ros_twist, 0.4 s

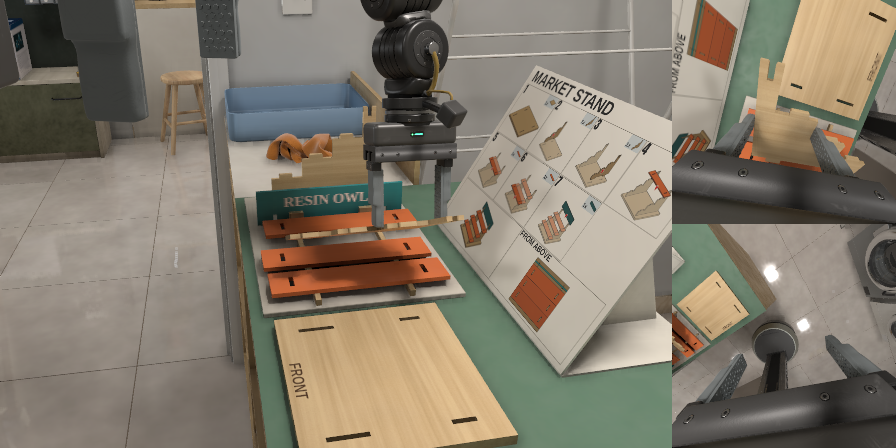R 480 -220 420, 0 0 -100, 0 -100 0, 110. L 572 284 124, 6 -23 -97, -91 -42 5, 78. Camera 593 -494 473, -14 90 -42, 99 15 0

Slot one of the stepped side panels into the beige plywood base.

right_twist: {linear: {x: 0.000, y: 0.000, z: 0.000}, angular: {x: 0.00, y: 0.00, z: 0.00}}
right_gripper: {position: 0.110}
left_twist: {linear: {x: 0.002, y: -0.057, z: 0.023}, angular: {x: -0.65, y: -0.28, z: -0.04}}
left_gripper: {position: 0.068}
